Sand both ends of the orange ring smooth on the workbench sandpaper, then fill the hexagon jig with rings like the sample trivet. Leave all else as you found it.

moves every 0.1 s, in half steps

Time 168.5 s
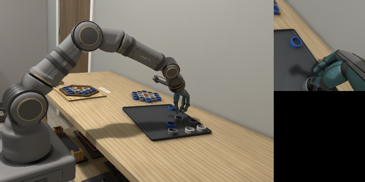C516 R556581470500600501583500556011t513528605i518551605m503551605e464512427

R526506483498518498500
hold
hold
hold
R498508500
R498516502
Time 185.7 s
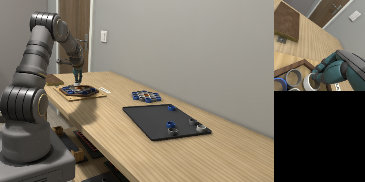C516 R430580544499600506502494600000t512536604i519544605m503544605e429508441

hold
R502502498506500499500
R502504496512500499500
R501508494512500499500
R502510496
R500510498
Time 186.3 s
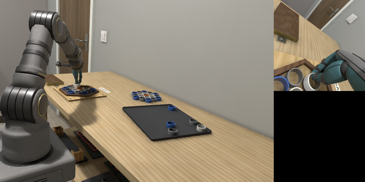C516 R430582543500599512502488599000t512536604i519544605m503544605e429507440

R500508498
R502506498
R502508498
R502510498
R502512496t501507498i499494498
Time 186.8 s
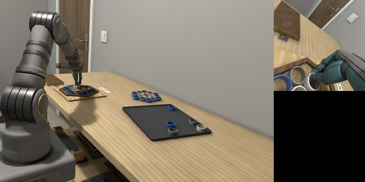C516 R430584543500599512502488599000t512536604i519544605m503544605e429507440

R501510494t500502499i500498499m500499499
Rt500499500i500501500m500501500
R502502496t500499500m500502500
Rt500498500i500502500m500502500
Rt500498500i500502500m500503500
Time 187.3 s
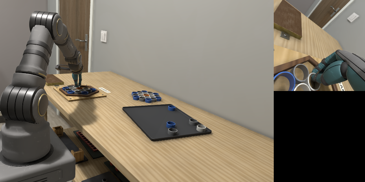C516 R430586543500599512502488599000t512534605i519545606m503546605e429507441

Rt500494500i500506500m500506500
Rm500504500
Ri499504500
Rt501498500
R502496500
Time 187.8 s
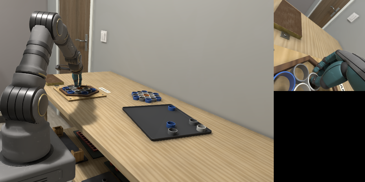C516 R430586543500599512502488599010t512528605i518551606m503551605e430507440

R502484500
R504468498
R513460490500506500500
R530462480498514500500
R554472466498522500500
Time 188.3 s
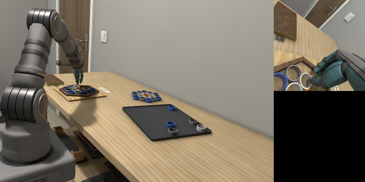C516 R433579541501599511507489599010t513528605i518551606m503551605e429505438

R577482451498524502500
R599488436498526502500
R613490429498526502500
R618494426496526500500
R618494424496524500500
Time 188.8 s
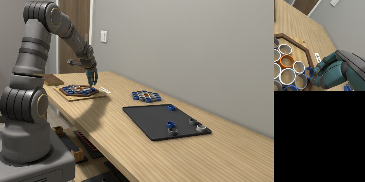C516 R454577527501599510526490596010t513528605i518551606m503551605e432500428

R618496424496524500500
R618496424498524502500
R618498424498526502500
R620498426498526502500
R620498424496526500500
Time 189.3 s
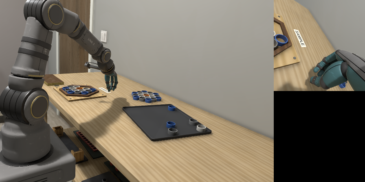C516 R480576511502600508544492590010t513528605i518551606m503551605e436498421

R620498424496524500500
R618500424496524500500
R618502424498524502500
R618502426498526502500
R620502424498526500500
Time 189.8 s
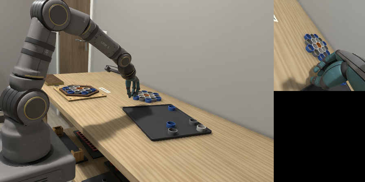C516 R506576494502600506560494580010t513528605i518551606m503551605e441498418

R620502424498526500500
R618504424498524500500
R618506424498524502500
R618506426496524500500e544522519
R618506424496526500500
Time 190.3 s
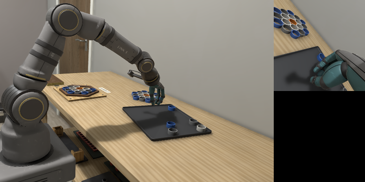C516 R532578478502600504574496567010t513528605i518551606m503551605e450501420

R618506426498526500500
R618508424498526500500
R618510424498524500500
R618510426498524500500
R616510426498526500500
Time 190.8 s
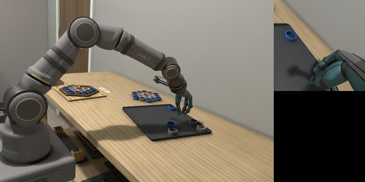C516 R558579461501600502585498553010t513528605i518551606m503551605e463509423

R607510431498526500500
R594510439498524500500
R573508453498520500500
R553508468498516500500
R528504483
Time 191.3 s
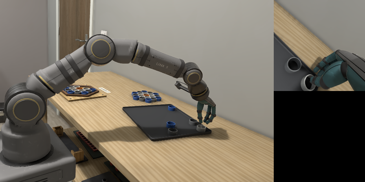C516 R575582450500600500592500538010t513528605i518551606m503551605e476521424

R511502493500506498500
hold
hold
R500498500500500500500
hold
hold
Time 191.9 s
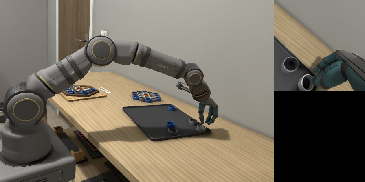C516 R576582450501600500593499537010t513528605i518551606m503551605e476522424

R498510500
R498522502
R498526502
R498522502t500502500i500497500m500498500
R498512500t500505499i500497499m500499500
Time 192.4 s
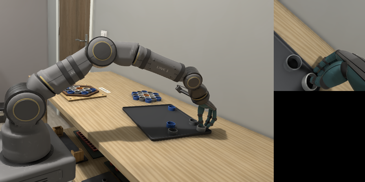C516 R576585450501600500593500537010t513528605i518551606m503550605e477523424

R498508498t500502500i500498500m500498500
Ri500499500
R500504498
hold
Rt500503500i500497500m500498500
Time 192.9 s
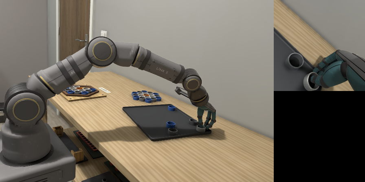C516 R576587450501600500593499537006t513530605i518548606m503549605e477523424

Rt500505500i500494500m500495500
Rt500505500
Rt500505500i500495499m500495500
Rt500504499m500500499
Rt501508497i499495498m500499499
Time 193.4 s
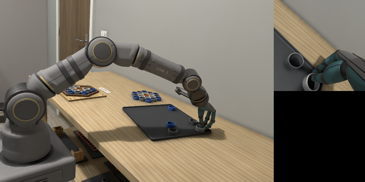C516 R576587450501600500593499537000t513534605i518544606m503544605e477523424

R498496500t501510495i499493497
R498484500t501509496m501498499
R498468500500498500500t501510496i500492497m501496498
R489460507500492500500t501509497
R474462517500486500500m500497499
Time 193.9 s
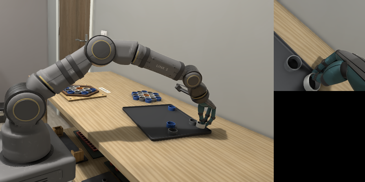C516 R575583450501600500592499538000t512535604i519543605m504544605e476521424

R450472534502480500500
R429480550502478500500
R411486563502476500500
R398490572500476500500
R392492575500476500500t502510497
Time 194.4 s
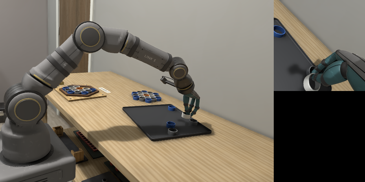C516 R559578461501600501585498553000t512535604i519543605m504544605e466511423

R390492577502476500500
R390492575502476502500
R390494575502476502500
R392496575500476500500
R392496577500476500500
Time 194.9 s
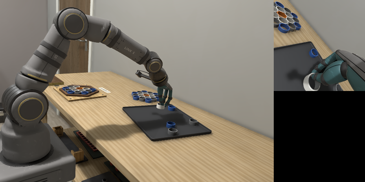C516 R535577478501600502574497567000t513535605i519543605m504544605e453503422

R392496577500476500500
R392496577502476502500
R392498575502476502500
R392498575502476500500
R392500575502478500500
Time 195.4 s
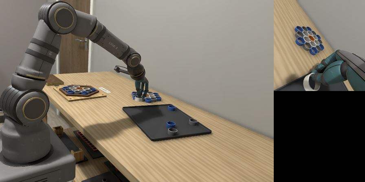C516 R511576494501600503561497579000t513535605i519543605m504544605e444500421

R392500577502478500500
R392500575500476500500
R392500577500476500500
R392502575502476500500e474504523
R392504577502476502500t503510496
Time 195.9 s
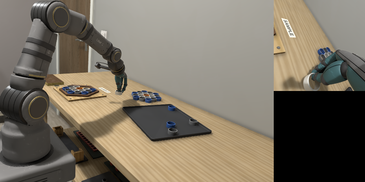C516 R487577511501600504546496589000t513535605i519543605m504544605e439500424

R392504575502476502500
R392504575502476500500
R392504575502476500500
R392506577502476500500
R392506577502476500500
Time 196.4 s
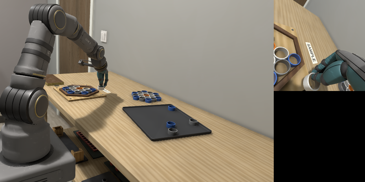C516 R463578528500600505529495596000t513535604i519543606m504544605e434502431

R394508575502476500500
R401508568502476500500
R414508560502478500500
R435506546502480500500
R453504532502484500500
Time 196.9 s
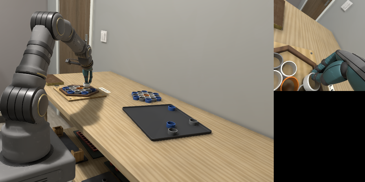C516 R442580543500600506512494599000t513535604i519543606m504544605e431508441

R476502517
hold
hold
hold
hold
R504502498502500500500
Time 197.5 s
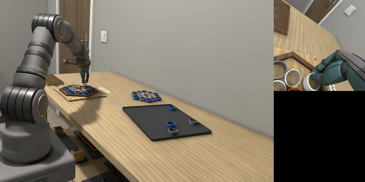C516 R439580545500600507508494599000t513535604i519543606m504544605e431509442

R504506496504500500500
R504512496
R504514496
R502512498
R502506498
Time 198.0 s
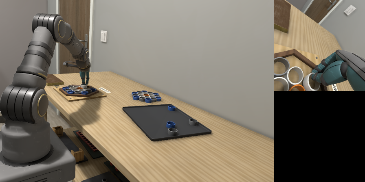C516 R439583545500600508508492599000t513535604i519543606m504544605e431509442

R500504498
R502506498
R502512498
R502514496t502508498i499494498
R499512494t501503499i499498499m500499499
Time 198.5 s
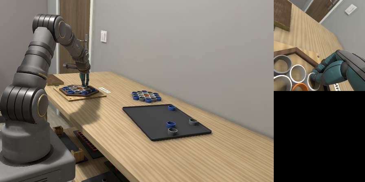C516 R439585544500600508508492599000t513535605i519543606m504544605e431509443

Rt500499500i500501500m500501500
Rt500499500m500502500
Rt500498500i500502500m500503500
Rt500498500i500502500m500503500
Rt500494499i500507499m500505500
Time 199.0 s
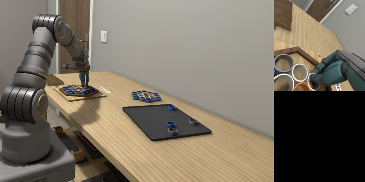C516 R439586544500600508508492599002t513532605i519546606m503547605e431509442

Rt500495500i500506500
Ri499504500
hold
R502484498
R504468498
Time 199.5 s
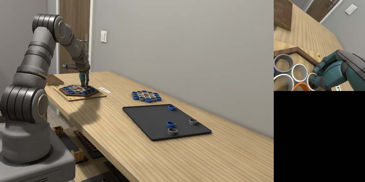C516 R439585544500600508508492599010t513528605i518551606m503551605e431509442

R511458489500506500500
R524462477500514500500
R543472457500518500500
R561482439498516500500
R579488420498514500500
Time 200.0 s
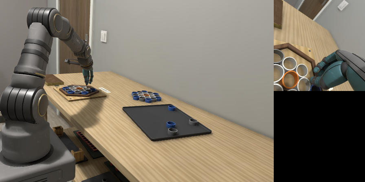C516 R447578536501600508517492598010t513528605i518551606m503551605e430504436

R590492411498512500500
R594492407498514502500
R594494407498514502500
R594496407498514500500
R594498407498514500500
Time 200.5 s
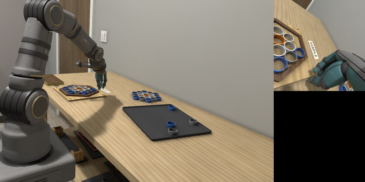C516 R467577516501600507527493596010t513528605i518551606m503551605e435499422

R594498407498516500500
R594498407498518500500
R596498406498520500500
R596500406498520502500
R594502407498522502500
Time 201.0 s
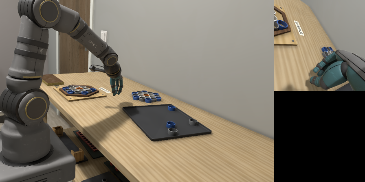C516 R487577496501600506541494591010t513528605i518551606m503551605e436496413

R594502409498522502500
R594502409498524500500
R594504409496526500500
R594506407496528500500
R594506407496528500500
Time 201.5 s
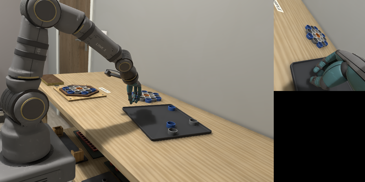C516 R508577475501600504557496582010t513528605i518551606m503551605e437496410

R594506407498530500500
R594506407498530500500
R594510409498532500500
R594508409498532502500
R594512409496534502500
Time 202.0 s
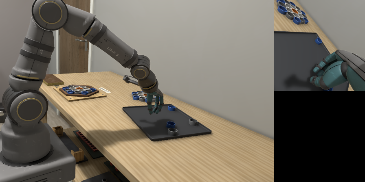C516 R528579455501600503575498566010t513528605i518551606m503551605e443498411

R592510409496536502500e543514521
R585512416496536500500e541516521
R576510425498536500500e537516522
R558510443498530500500
R542508461498524500500
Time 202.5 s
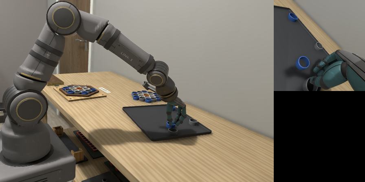C516 R545581439500600501589500545010t513528605i518551606m503551605e452501415

R522506479498514500500
hold
hold
hold
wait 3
R498500502
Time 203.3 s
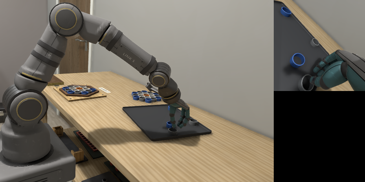C516 R547582437500600500591500541010t513528605i518551606m503551605e453502416

hold
hold
hold
R502508500
R502516500
R502522500
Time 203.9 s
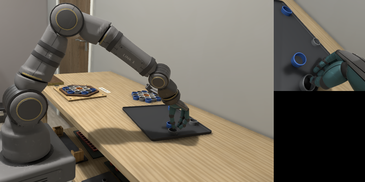C516 R546584437500600500591500541010t513528605i518551606m503551605e454502416

R500520500
R500516500
R502512500
R502506500
hold
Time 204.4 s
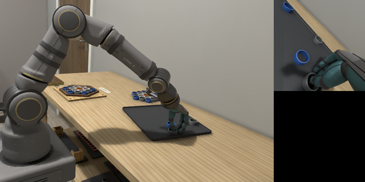C516 R547587437500600500591500541010t513528605i518551606m503551605e455503417

hold
Rt500504500i500497500m500498501
R500500500t500506500i500494500m500496501
Rm500495500
Rt500505500i500494500m500494500
Rm500498500
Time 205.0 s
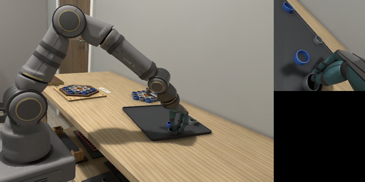C516 R546587437500600500591500541000t513533605i518545606m503545606e455503417

Rt500506498i499495498m500498499
Rt500509496i499493497m500497498
Rt501510496
Rm500497499
R500486500i499493497
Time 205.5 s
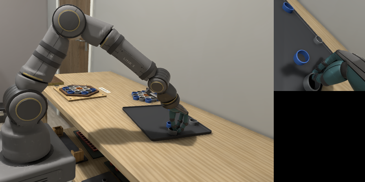C516 R546587437500600500591500541000t513535604i518544605m503544605e455503417

R500470502
R491460511500494498500
R478462523500484500500
R457472545502472500500
R439480565502462500500
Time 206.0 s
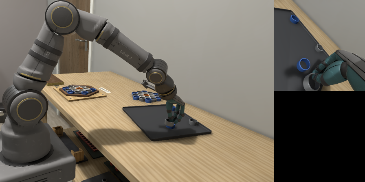C516 R542580442500600501586499551000t513535604i517544605m503544605e451501415

R423486583502458500500
R414488592502456500500
R409490599502456502500
R405492602502456502500
R405494602502456502500
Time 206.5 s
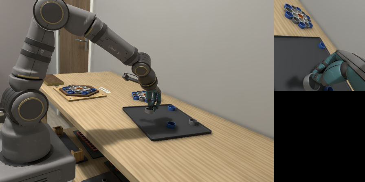C516 R522577463500600502565498576000t513535604i517543605m503544605e443498412

R405496602502456500500
R407496599502456500500
R407496601502456500500
R407496599502456502500
R407498601502456502500
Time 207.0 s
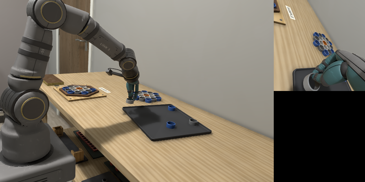C516 R501577485500600503537498593000t513535604i517543605m503544605e440497413

R407498601502456502500
R407500601502456502500
R407502601502456500500
R407502599502456500500
R407504599504458500500
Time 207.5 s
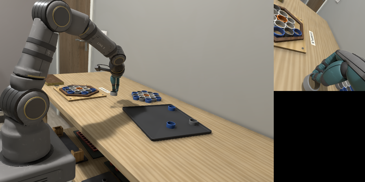C516 R481577507499600503504497600000t513535604i517543605m503544605e441499420

R407504599504458502500
R407504599502456502500e507528562
R407504599502456502500
R407506599502456500500
R411508599504458500500
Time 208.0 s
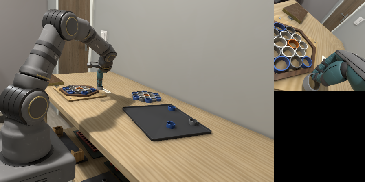C516 R460578529497600504471496596000t513535604i517543605m503544605e443505434

R416510592504456500500
R427510581504458502500
R443508561502464502500
R462506541502472502500
R480502522502482500500
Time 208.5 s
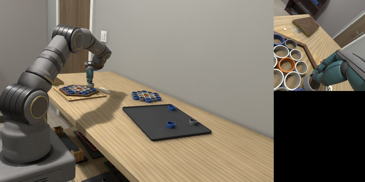C516 R446580544495600504446494584000t513535604i517543605m503544605e445517448

hold
hold
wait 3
R502498498
R502498496
hold
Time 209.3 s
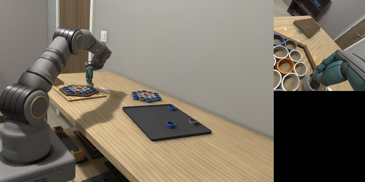C516 R445580545496600504444494583000t513535604i517543605m503544605e445518449

R502498498
hold
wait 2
R502502496504500502500
R500506496508500503500
R500510496
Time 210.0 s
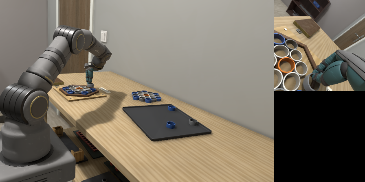C516 R445581545495600507444491583000t513535604i517543605m503544605e446517448

R500512498
R500510496
R497508494
R497504494
R500506496
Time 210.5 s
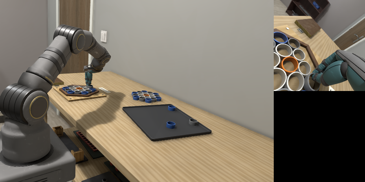C516 R445583544495600508444490582000t513535604i517543605m503544605e446517447

R502510498
R502514498t501507498i500495498m500498499
R502512498t500502500i500498500m500499500
Rt500499500i500501500m500501500
R502502500t500499500i500501500m500502500
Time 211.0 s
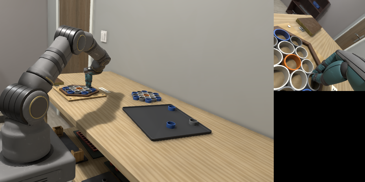C516 R445586544494600508444490583000t512534605i517544606m503545605e447517448

Rt500498500i500504500m500502500
Rt500498500i500504500m500503500
Rt500495499i500506499m500506500
Rt501494499i500510499m500505500
Rt501496500i501509500
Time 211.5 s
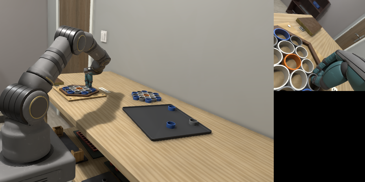C516 R445586544495600508444490582009t513528604i517549605m503550605e447518448

Ri501504500
R502496498
R502482498
R504468496500502500500
R511460489500508500500
